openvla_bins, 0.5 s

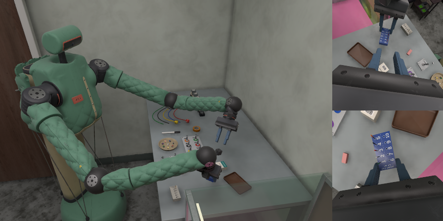R 219 333 1172, 22 65 73, 85 25 -47, 40. L 287 160 1231, -36 92 -15, -85 -25 47, 32. Camera 988, -3 -86 -51

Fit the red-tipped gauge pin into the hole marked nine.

141 114 123 129 149 140 69 114 178 95 131 148 142 27
